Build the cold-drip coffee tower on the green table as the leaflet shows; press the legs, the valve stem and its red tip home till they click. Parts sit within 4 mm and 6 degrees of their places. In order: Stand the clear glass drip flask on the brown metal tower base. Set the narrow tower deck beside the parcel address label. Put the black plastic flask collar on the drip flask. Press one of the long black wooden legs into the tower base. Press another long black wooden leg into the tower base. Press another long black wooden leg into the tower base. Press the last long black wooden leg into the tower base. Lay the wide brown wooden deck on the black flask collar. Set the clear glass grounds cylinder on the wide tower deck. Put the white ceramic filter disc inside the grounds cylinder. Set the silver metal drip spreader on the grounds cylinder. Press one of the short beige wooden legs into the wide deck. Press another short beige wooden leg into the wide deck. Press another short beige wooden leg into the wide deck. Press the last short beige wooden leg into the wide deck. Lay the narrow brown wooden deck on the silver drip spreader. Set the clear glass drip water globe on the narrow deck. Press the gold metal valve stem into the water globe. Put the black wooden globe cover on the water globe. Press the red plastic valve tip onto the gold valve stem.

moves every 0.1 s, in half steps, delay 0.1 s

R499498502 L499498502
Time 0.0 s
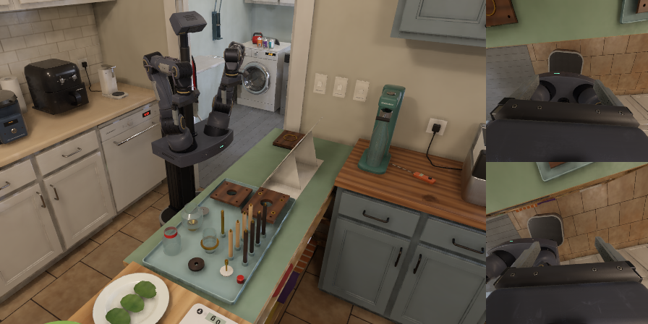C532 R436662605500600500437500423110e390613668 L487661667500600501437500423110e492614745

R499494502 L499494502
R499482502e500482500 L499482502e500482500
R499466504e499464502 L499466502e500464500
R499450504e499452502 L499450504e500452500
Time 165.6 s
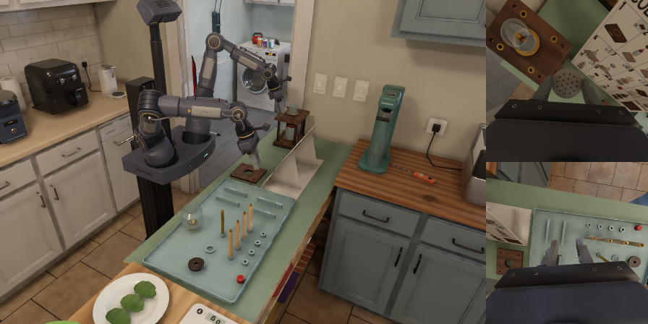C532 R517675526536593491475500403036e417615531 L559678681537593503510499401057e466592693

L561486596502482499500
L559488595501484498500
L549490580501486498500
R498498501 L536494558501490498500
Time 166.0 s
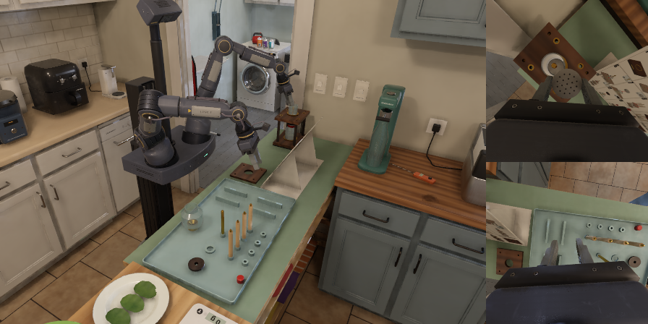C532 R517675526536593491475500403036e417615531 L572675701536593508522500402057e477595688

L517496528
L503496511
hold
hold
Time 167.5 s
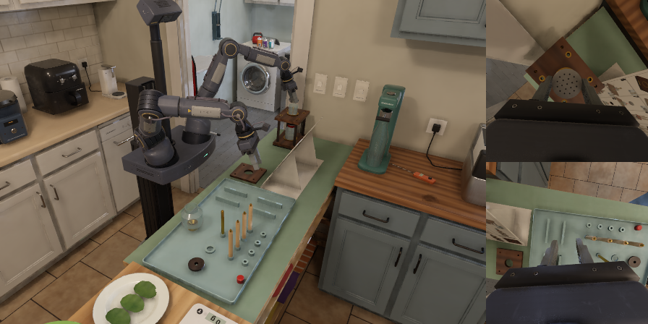C532 R516675526535593491475500403036e417615531 L577675708536593510526500404057e482597687

L498524501
L499520502
L498516499
L498512499
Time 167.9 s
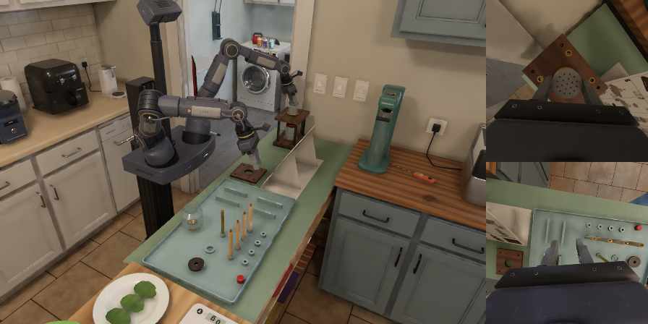C532 R517675526535593491475500403036e417615531 L578680708536593510526500404057e484598687

hold
hold
hold
L498500501499500502516
hold
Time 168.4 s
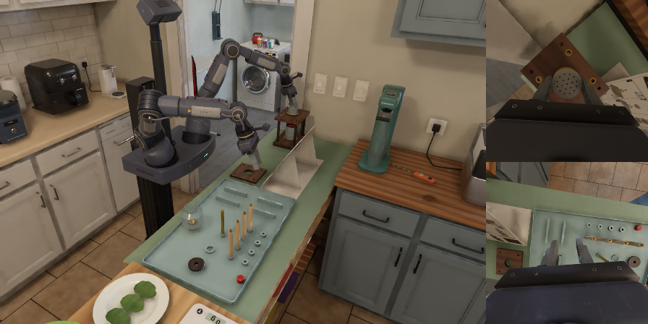C532 R516675526535593491475500403036e417615531 L578682708536593510526500404057e485599687

hold
hold
hold
hold
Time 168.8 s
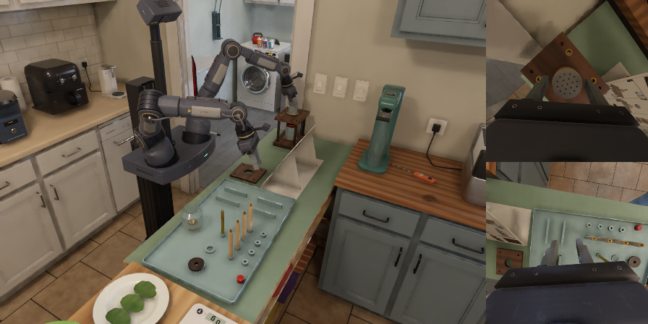C532 R517675526535593491475500403036e417615531 L578682708535593509526500404073e485599687

L498486499
L498466499
L494446486500502500500e483490493
L487440463500508500500
L481454433499516502463
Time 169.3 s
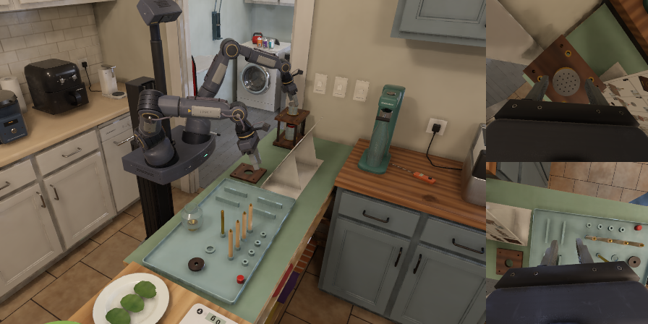C532 R517675526535593491475500403036e417615531 L577676708535593509526500403073e483598687

L474482406499522504500
L470506390501524504500
L469514386501526504500
L470512384499526504500
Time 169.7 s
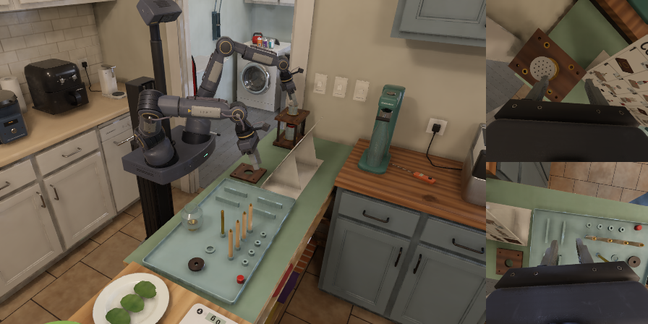C532 R516675526535593491475500403036e417615531 L573672690534594504513500401073e477595686

L470512384498528506500
L469512386498526506500
L467514385500528506500
L468514383501528504500
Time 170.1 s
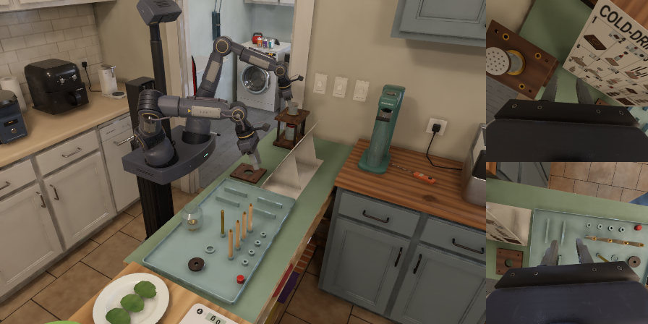C532 R516675526535593491475500403036e417615531 L568674666531595498494500400036e476594683

L467514385501526504500
L467514385499526504500
L468514383499528504500
L470512384501528504500
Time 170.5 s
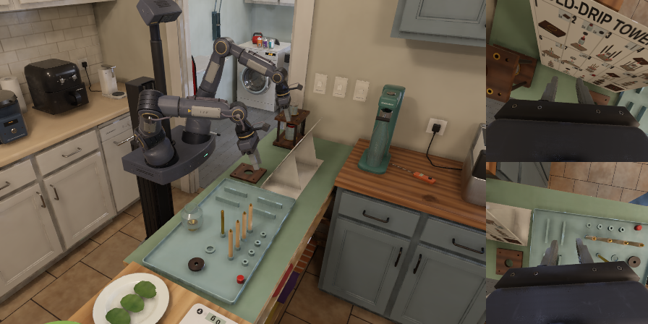C532 R516675526535593491475500403036e417615531 L562677646528596494477501403036e477594676

L469512386501526504500
L469512388501526504500e515514440
L467514387501528504500
L467512385501528504500
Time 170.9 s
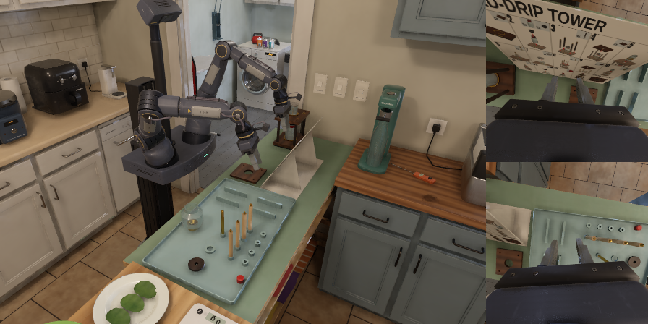C532 R516675526535593491475500403036e417615531 L556681619523597489457500410036e480596666

L469512388501526504500
L471512388501526502500
L469514386503526503500
L472512399501524502500
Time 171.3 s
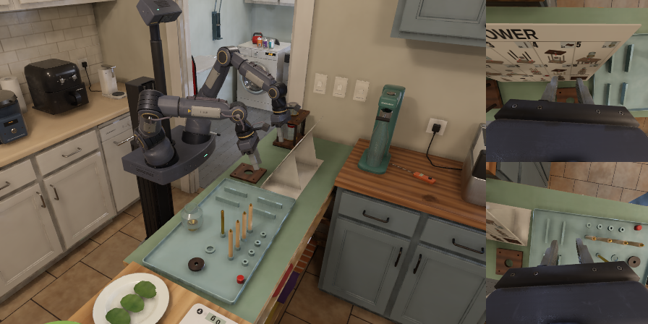C532 R516675526535593491475500403036e417615531 L550683598518598487443500418036e483601653

L476508421501520502500
L485504456500512500500
L493502481
hold
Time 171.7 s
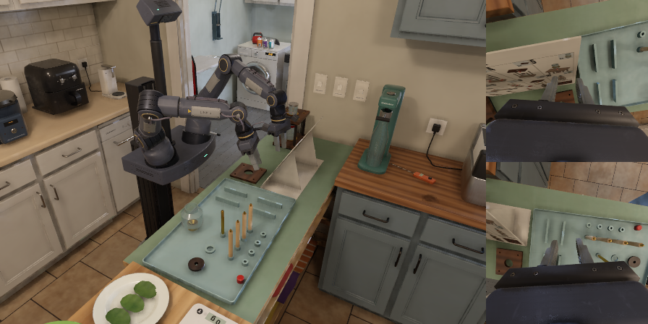C532 R516675526535593491475500403036e417615531 L545686578514598487430500428036e485606643

hold
hold
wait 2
L501498504
hold
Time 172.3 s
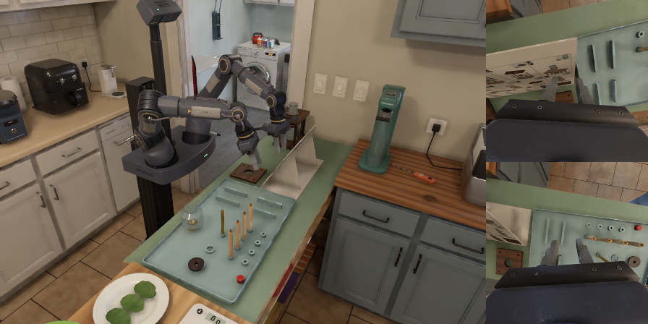C532 R516675526535593491475500403036e417615531 L545686578514598486430500429036e485606642

hold
hold
hold
B500494500
B500482500
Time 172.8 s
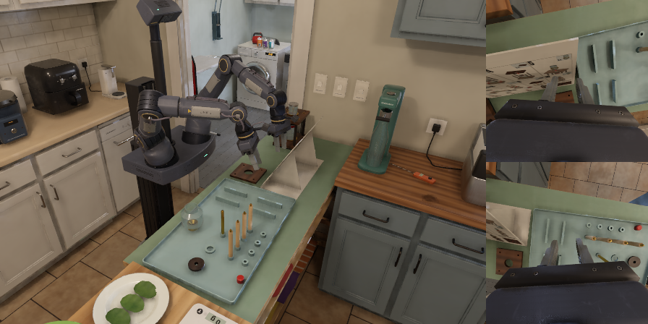C532 R516675526535593491475500403036e417615531 L545686578514598486430500429036e486606643

B500468500
B500456500
L493498494 B500447500
B500440500
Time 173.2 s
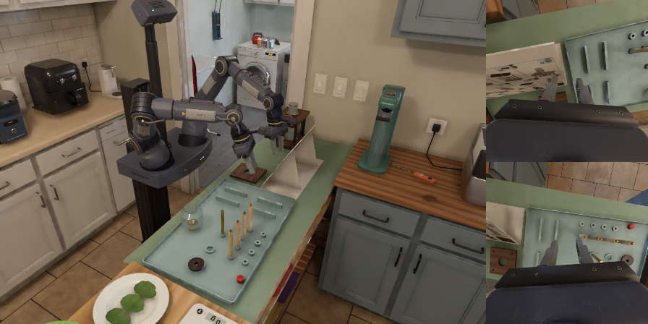C532 R512675519535593491475500403036e411615521 L541686571514598486430500429036e480606633

B500434500
B499433500
B499431500
B500437500
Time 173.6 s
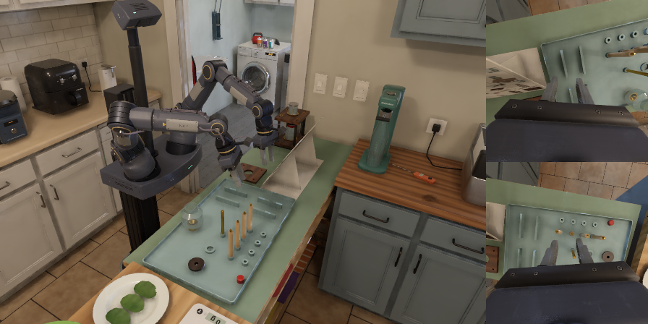C532 R498675494535593491475500403036e399615499 L527686546514598486430500429036e467606610

B500443500
B500452500
B500463499
B500475499
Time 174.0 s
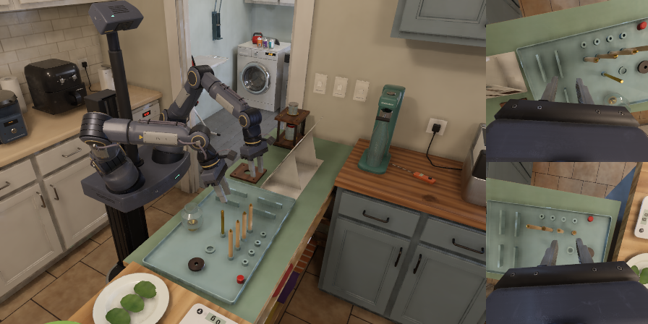C532 R486675472536593491475500403036e387615478 L515686525514598486430500429036e455606590

B499488500
hold
hold
hold
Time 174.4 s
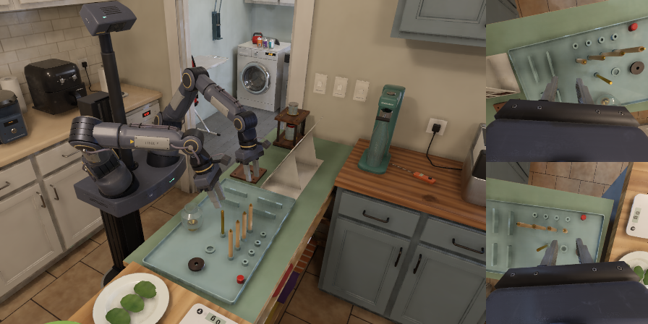C532 R482675467536593491475500403036e383615473 L511686519514598486430500429036e452606584

hold
hold
hold
hold
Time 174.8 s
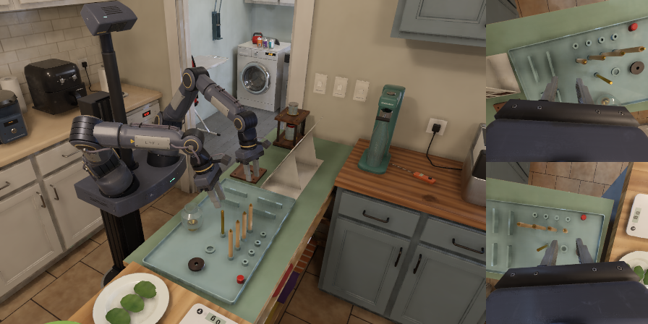C532 R482675467535593491475500403036e383615473 L511686519514598486430500429036e452606584

L497512487
L498526468
L497546443
L498554431
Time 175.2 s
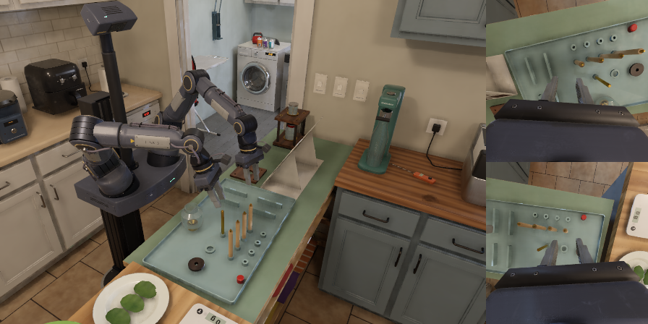C532 R482675467536593491475500403036e383615473 L511688517514598486430500429036e452608581

L497548437
L496534453
L498516479
L497506495
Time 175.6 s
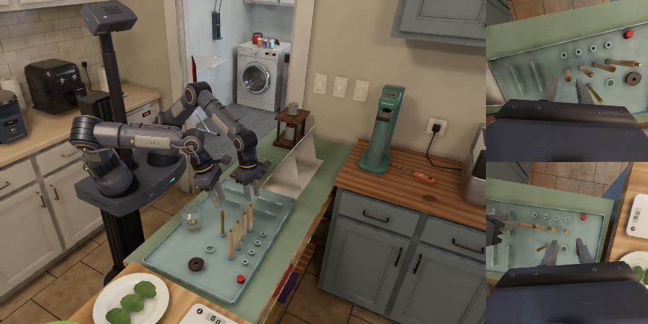C532 R482675467535593491475500403036e383615473 L511699503514598487430500429036e455618571

hold
hold
L499510504
L497528503
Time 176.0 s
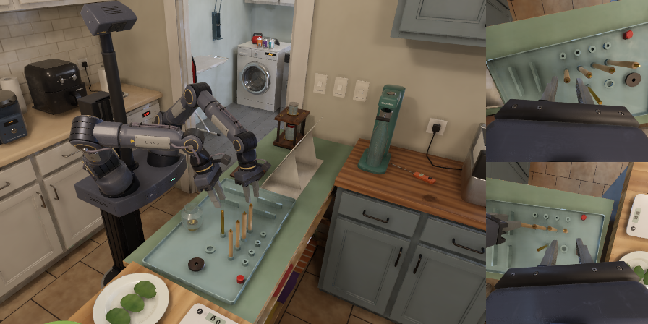C532 R482675467536593491475500403036e383615473 L511699503514598486430500429036e455618570

L495550503500502500500
L497562503
L499566504
L499564502
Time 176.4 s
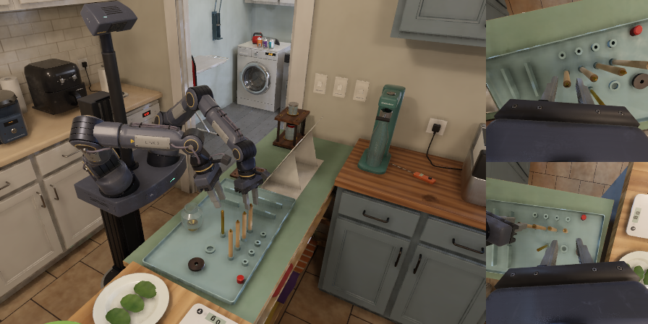C532 R482675467536593491475500403036e383615473 L510710503514598486429500429036e456621568

L498546501
L497530503
L499512504
hold
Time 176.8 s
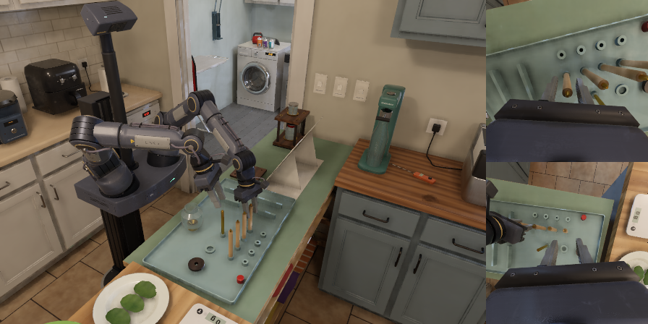C532 R482675467536593491475500403036e383615473 L510719503514598486429500429036e458625566

hold
L498498501500500500464
hold
hold
hold
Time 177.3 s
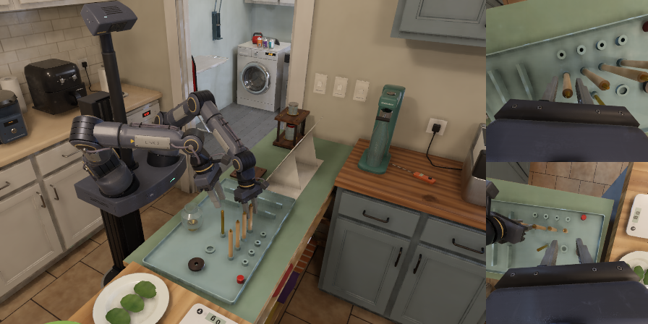C532 R482675467536593491475500403036e383615473 L510719503514598486429500429034e458625566

hold
hold
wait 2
L499478502
R501500504 L501456504
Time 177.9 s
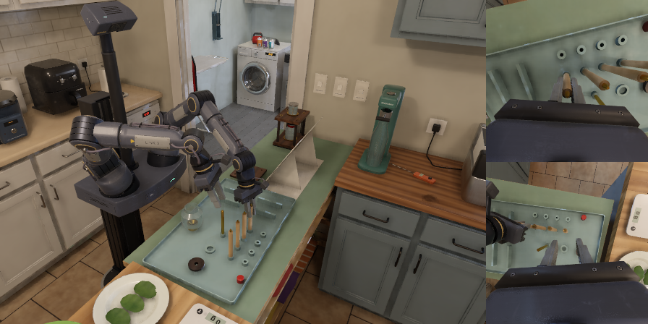C532 R482675467535593491475500403036e383615473 L510719503514598486429500429015e458625566

R509512511 L502430515498496499500
R520528518 L503422534498494499500
R536550528 L508428562500488500500
R550566537 L511440588500484500500
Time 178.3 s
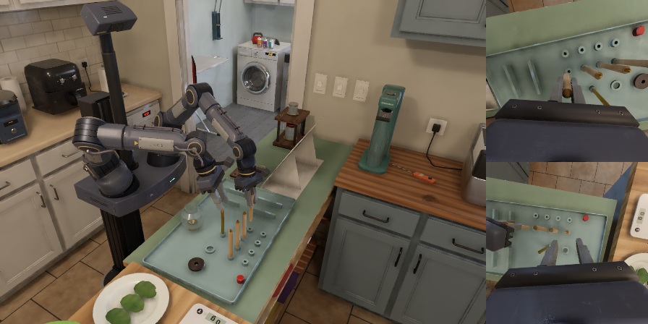C532 R485679469535593491475500403036e385616472 L511705507515598486431500427015e456619570

R557576541 L514452601500482500500
R555572540 L515452604500482500500
R543558533499500498500 L514454601501482502500
R529540523 L512452601501480502500
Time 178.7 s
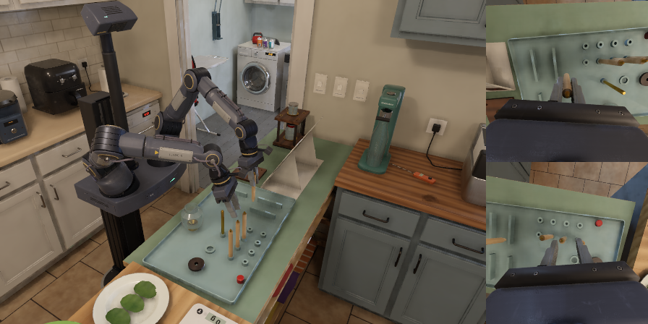C532 R495693476535593491475500403036e398622473 L514696524517598487440500420015e453607584

R515520512 L513452603502480501500
R505506505 L513450603500480500500
Re502508494 L511454603500480500500
L512454601502482501500
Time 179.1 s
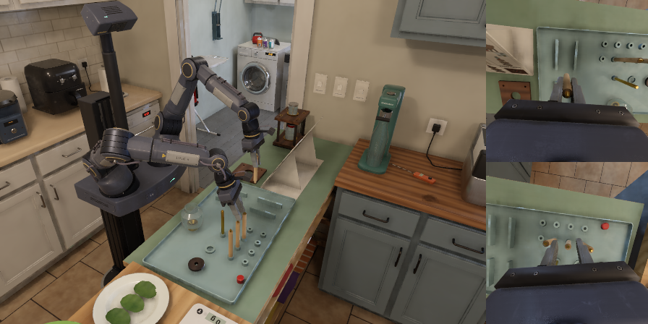C532 R500699479536593491475500403036e403625474 L516687545517598490452499412015e449600597

L514452601502482501500
L514452601502480501500
L512452599500480500500
L511454596500482500500
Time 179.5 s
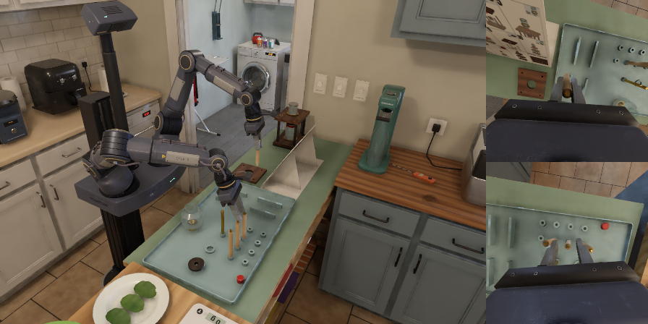C532 R500699479536593491475500403036e403626473 L520676568519598493466500406015e445595610

L509462579500486500500
L506474555500490500500
L504486530
L499494510502498501500
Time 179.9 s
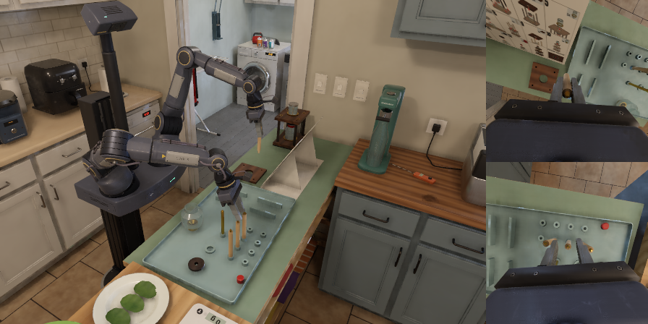C532 R500699479536593491475500403036e403626473 L522669583519598494474499403015e441593619

hold
hold
hold
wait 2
L497498497
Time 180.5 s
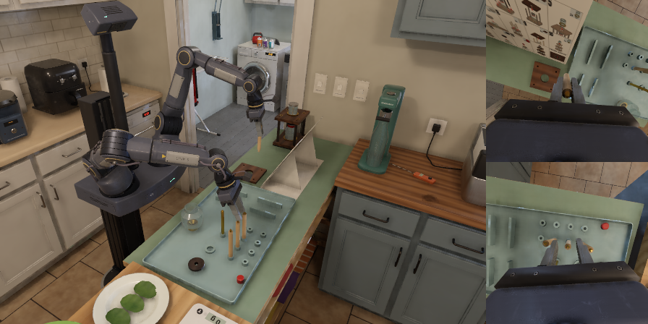C532 R500699479536593491475500403036e403626473 L522669583519598495475500403015e441593619

hold
hold
hold
R498512501
R498528501
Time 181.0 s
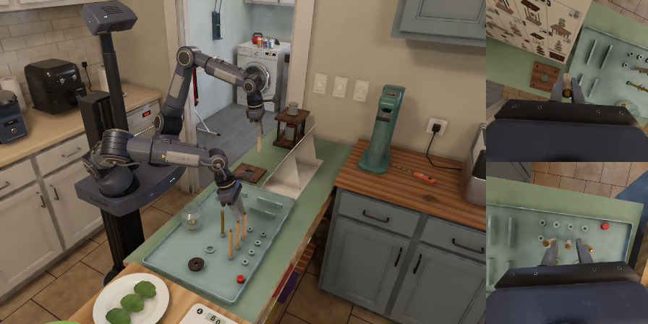C532 R500699479536593491475500403036e403626473 L521669582519598495475500403015e441593619

R498550499
R496564499
R496568499
R498562501
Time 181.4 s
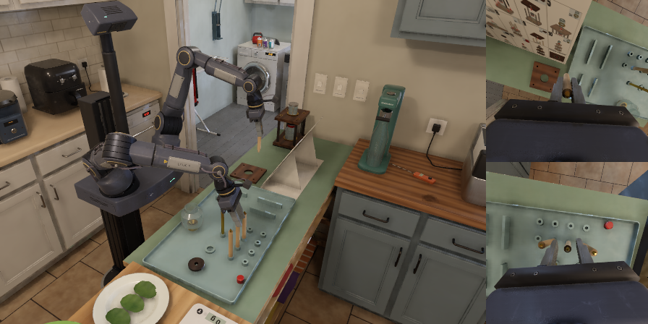C532 R500708479536593491475500403036e405629472 L522669583519598495475500403015e441593619

R498546501
R498528501
R498512501
R498504501
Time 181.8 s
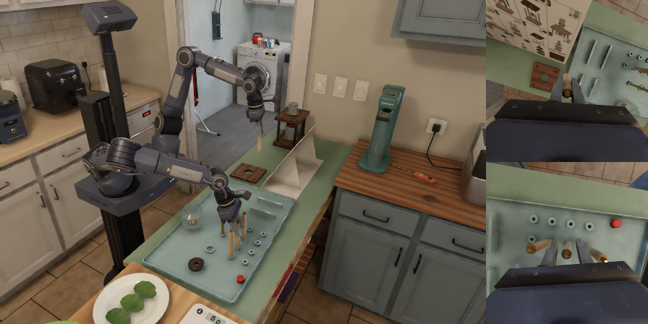C532 R500718479536593491475500403036e407632472 L522669582519598495475500403015e441593619

hold
R498498499500500500464
hold
hold
hold
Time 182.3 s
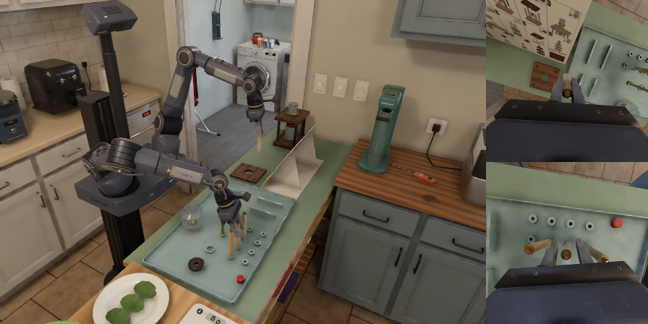C532 R499719479536593491475500403036e407633472 L521669583519598495475500403015e441593619

hold
hold
hold
hold
R498478501e497500497 L497492481
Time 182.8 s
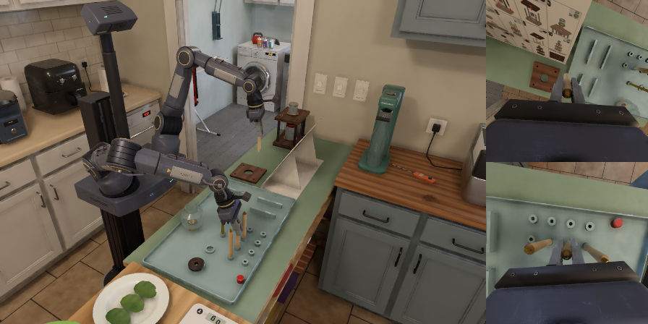C532 R500719479536593491475500403015e407633472 L521669583519598495475500403015e441593619

R497456503 L496484455
R492430514500496500500 L496474422e509506451
R487418534500488500500 L497470404e512510435
R479422563500476500500 L497464389
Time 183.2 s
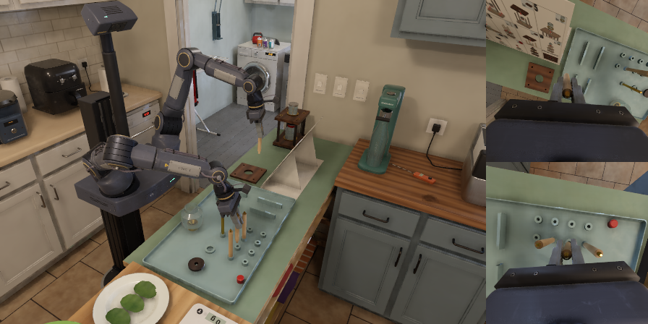C532 R499709481536593491477500403015e405630472 L521666571519598495475500403015e442594614

R476436587499466502500 L497464389499500498500
R483444599500462500500 L497466391
R492444604500462500500 L496468395
R503446601502462501500e519496515 L497472414
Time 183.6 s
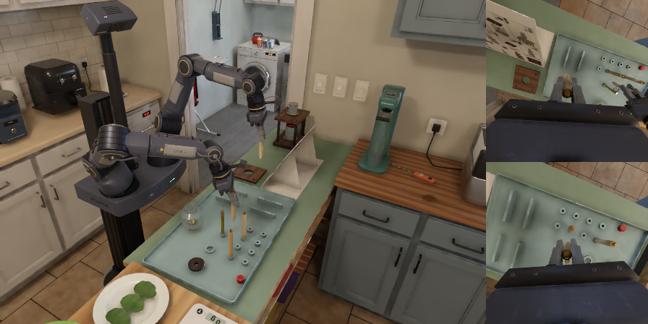C532 R495696498537593499500500400015e401622475 L521659549520598495475500403015e445597600

R512448599501462502500e530504519 L499478437
R517458581500470500500e532508519 L498488468
R517470559500480500500 L498496491
R510482532500488500500 L498498501
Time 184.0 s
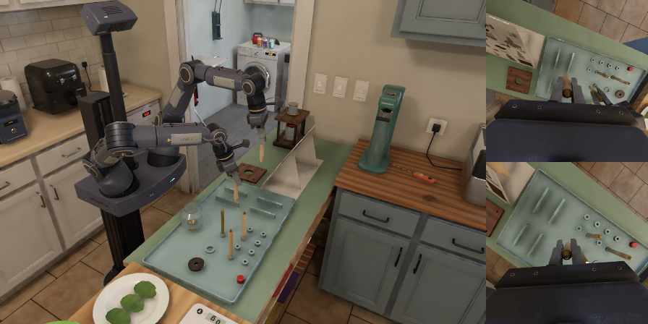C532 R498687515536593508523500403015e405622479 L521655538520598495475500403015e448602590

hold
hold
hold
hold
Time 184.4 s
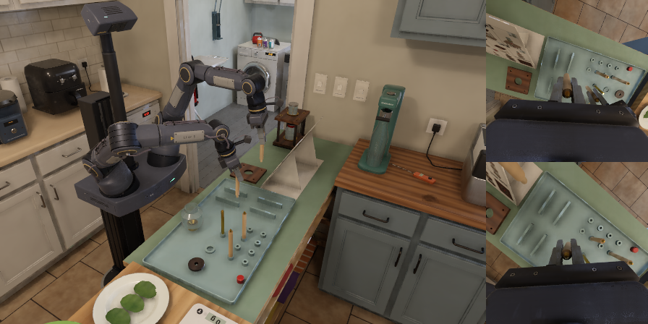C532 R499685518535593510526500404015e407622480 L521655537520598495475500403015e448602590

hold
L499498502
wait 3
B500502500
B500506500
L499498504 B500514500
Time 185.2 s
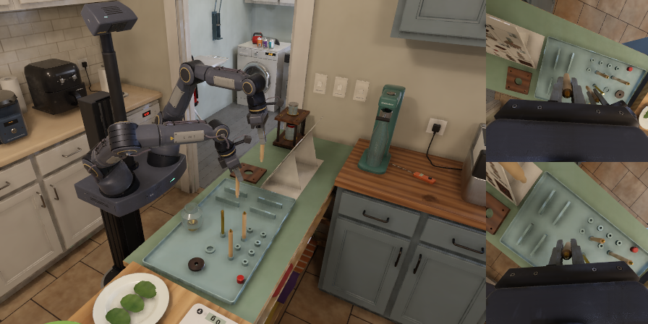C532 R499685518535593510526500404015e407622480 L521655538520598495475500403015e448602590

B500522500
B500531500
B500537500
B500545500
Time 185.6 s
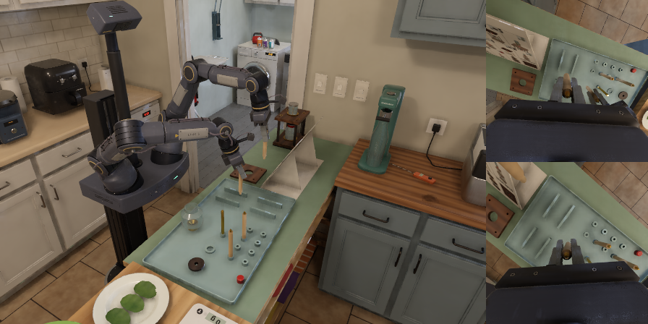C532 R503685525535593510526500404015e411622487 L525655545520598495475500403015e452602597

B500551500
B500556500
B500561500
B500567500
